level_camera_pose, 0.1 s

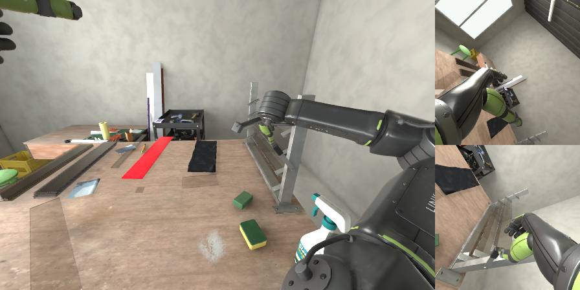R 188 220 570, 41 84 35, -15 -31 94, 38, tips 15 20 124, 21 73 125, 4 73 125, -12 74 122, -27 76 110. L -206 -57 220, 27 -8 96, 96 2 -27, 96, tips 15 12 123, 21 -106 124, 4 -106 125, -13 -107 122, -28 -104 102. Camera 575, 0 41 91, 100 0 0
R547555392541584535485469594038t500500500i500500500m500500500r500500500l500500500 L448486305527492596596502473096t500500500i500500500m500500500r500500500l500500500

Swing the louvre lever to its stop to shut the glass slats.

R547555393542584535484469594038i500501500 L448486305527491596596502473096
